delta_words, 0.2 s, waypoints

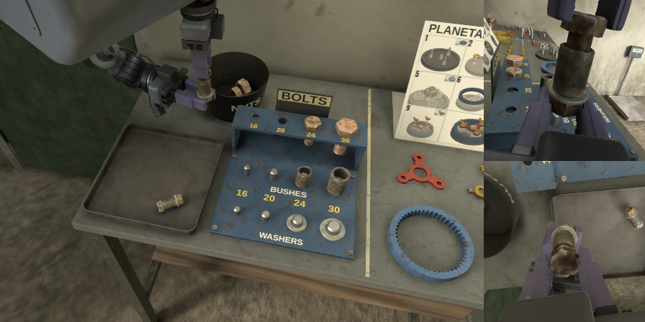R -77 525 667, 0 100 0, -13 0 -99, 30. L -77 615 667, 89 0 -46, -46 0 -89, 29. Base. Camera 804, 1 78 62, 100 -1 0

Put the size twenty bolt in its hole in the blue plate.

R right 1 up 5 tipaway 0 close 12 L up 1 tipaway 0 close 29 B500500500
